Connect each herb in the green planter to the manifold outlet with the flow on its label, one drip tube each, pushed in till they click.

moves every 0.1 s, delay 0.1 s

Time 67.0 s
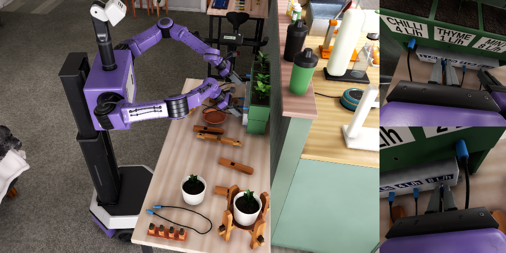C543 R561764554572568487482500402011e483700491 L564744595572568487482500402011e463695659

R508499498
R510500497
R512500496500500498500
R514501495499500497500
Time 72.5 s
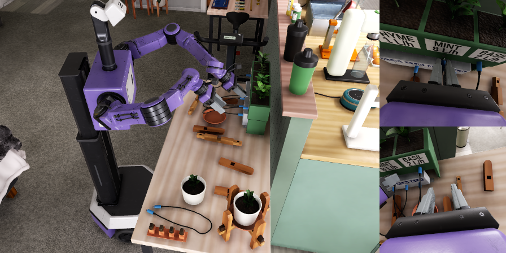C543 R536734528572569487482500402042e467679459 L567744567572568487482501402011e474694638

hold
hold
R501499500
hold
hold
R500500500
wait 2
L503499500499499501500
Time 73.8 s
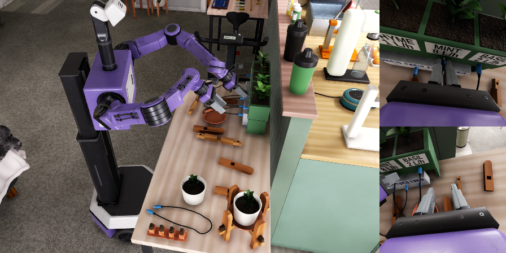C543 R536734528572569487482500402042e467679459 L568744567571569487483500401011e475694637

L511501499500500498500
L513501500500500497500
L514501500
L516501500499500496500
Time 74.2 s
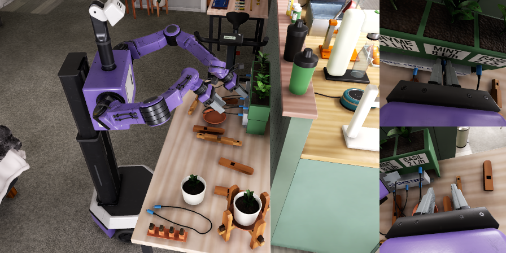C543 R535733528572568487482500402042e467679459 L569744567571569487483500402011e475695635

L517502500
L518502500
L518502501500499496500
L518502501
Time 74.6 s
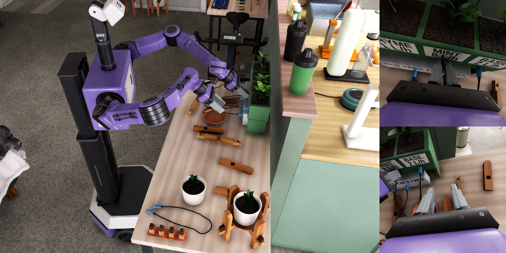C543 R535733528572568487482500402042e467679459 L570744567572568487482499402011e476695635

L519503501
hold
hold
L515502501
L511501501500499498500
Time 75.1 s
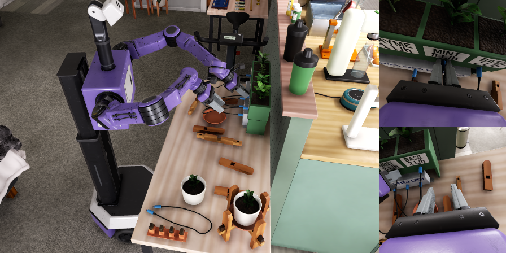C543 R535733528572568487482500402042e467679459 L570744567572568487482500402011e476696634

L507501501
L504500501500499499500
L501500501500500500500
L498499501500500501500
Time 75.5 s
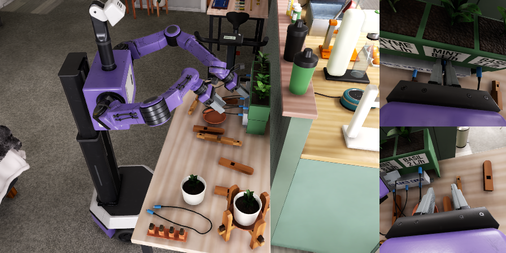C543 R536734528572568487482500402042e467679459 L570744567572568487482500402011e475695636

hold
hold
hold
hold
R498499492500503500500 L498499501500499501513
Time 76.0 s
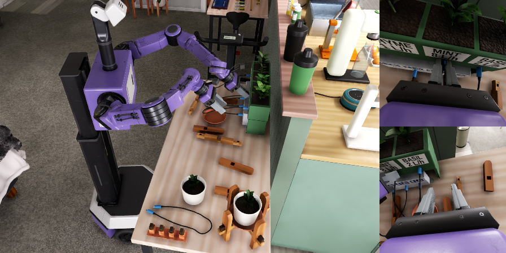C543 R537734528572569487482500402042e467679459 L570744567572568487482500402011e475694636

R496498482500507500500 L497499501
R493496466500512500500 L493495501
R490495453500517500500 L490491501500500500500
R489494443500520500500 L483484503
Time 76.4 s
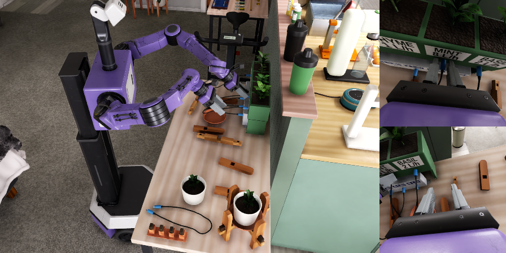C543 R535733522570569481474500403042e464678455 L569743567572569487483500401024e475693637

R487493439500522500500 L477478504500500500518
R486493437500524500500 L469473502
R485493436500524500500 L463473497500500500500e488483516
R485493435500524500500 L458478489500501500500
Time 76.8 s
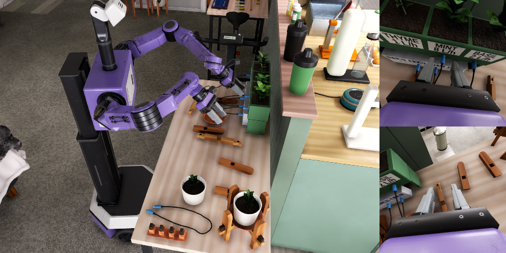C543 R531731502564569465452501413042e457677447 L561736568572568487483500401042e471688642

R486493435499524500500 L456486481500502500500
R485493435499524500500 L454491476
R485493436499525501500 L454494473500502500500
R485493436500525501500 L453494472500502500500
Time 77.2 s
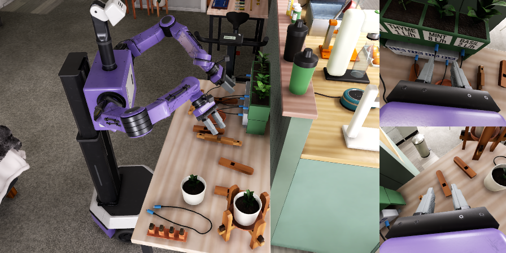C543 R527729481553568450430501428042e449678440 L547731562572568486481499402042e469683643

R485493437500524500500 L454495473
R485493439500523500500 L457496475500502501500
R485494443499522500500 L463496478
R488495454499518500500 L471497483
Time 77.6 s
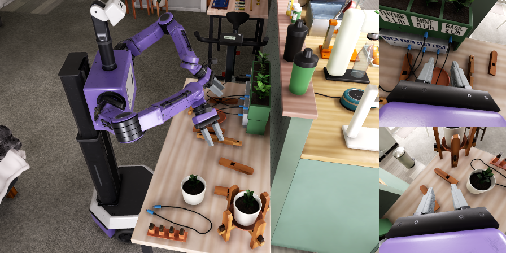C543 R523727461538569438414501449042e442679435 L532729553572568484479500402042e468679640

R492496467499513500500 L480498488500501500500
R495497480499508500500 L488499493
L494499496
R499499495
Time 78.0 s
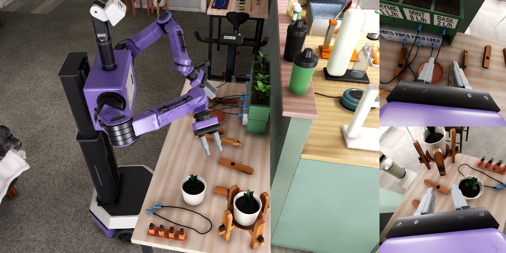C543 R520726450528568433408501461042e440679434 L526728549571568484478499402042e467678638

hold
hold
hold
hold
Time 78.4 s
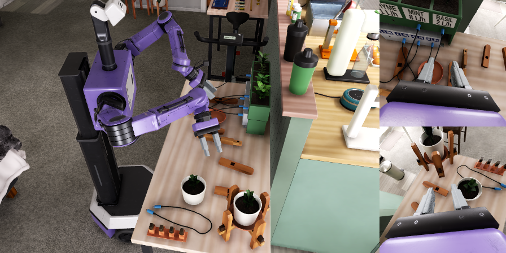C543 R520725449528568432407501462042e440679434 L525728548571568484478499402042e468677638

B496500502
B486500507
B476500512
R495497501500500500500 B474500513
